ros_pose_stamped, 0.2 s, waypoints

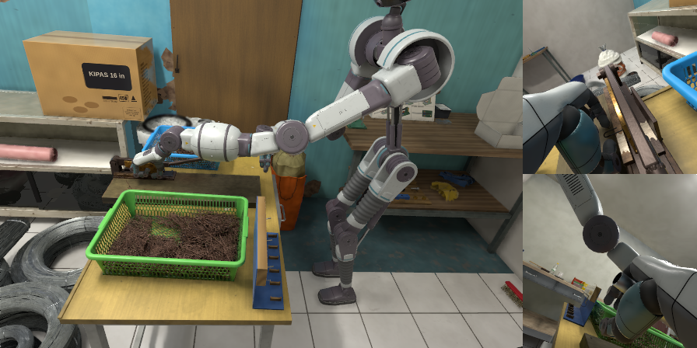R 499 122 120, 4 84 -55, 12 54 83, 25, tips 21 35 153, 30 80 155, 6 81 154. L 988 140 47, 5 -13 -99, -100 -4 -5, 12, tips 24 -35 133, 26 -81 136, 9 -54 93. Base. Camera 634 1310 816, -8 -85 -53, -100 5 8
right_pose: {position: {x: 0.4994, y: 0.1223, z: 0.1205}, orientation: {x: -0.064, y: -0.877, z: -0.476, w: 0.012}}
right_gripper: {position: 0.0248}
right_thumb: {thumb_x: 0.0207, thumb_y: 0.0351, thumb_z: 0.1535}
right_index: {index_x: 0.0299, index_y: 0.0797, index_z: 0.1546}
right_middle: {middle_x: 0.0060, middle_y: 0.0809, middle_z: 0.1542}
left_pose: {position: {x: 0.9884, y: 0.1402, z: 0.0468}, orientation: {x: 0.718, y: -0.693, z: 0.063, w: 0.027}}
left_gripper: {position: 0.0118}
left_thumb: {thumb_x: 0.0238, thumb_y: -0.0353, thumb_z: 0.1333}
left_index: {index_x: 0.0261, index_y: -0.0810, index_z: 0.1355}
left_middle: {middle_x: 0.0086, middle_y: -0.0541, middle_z: 0.0927}
base: {forward: 0.0000, left: 0.0000, turn_left: 0.000}

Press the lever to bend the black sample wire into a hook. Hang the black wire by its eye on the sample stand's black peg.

right_pose: {position: {x: 0.4973, y: 0.1247, z: 0.0962}, orientation: {x: -0.057, y: -0.864, z: -0.500, w: 0.001}}
right_gripper: {position: 0.0095}
right_thumb: {thumb_x: 0.0210, thumb_y: 0.0351, thumb_z: 0.1535}
right_index: {index_x: 0.0293, index_y: 0.0604, index_z: 0.1499}
right_middle: {middle_x: 0.0060, middle_y: 0.0810, middle_z: 0.1543}
left_pose: {position: {x: 0.9917, y: 0.1405, z: 0.0474}, orientation: {x: 0.718, y: -0.693, z: 0.063, w: 0.027}}
left_gripper: {position: 0.0120}
left_thumb: {thumb_x: 0.0239, thumb_y: -0.0356, thumb_z: 0.1333}
left_index: {index_x: 0.0257, index_y: -0.0803, index_z: 0.1356}
left_middle: {middle_x: 0.0086, middle_y: -0.0540, middle_z: 0.0922}
base: {forward: -0.0001, left: 0.0001, turn_left: 0.000}
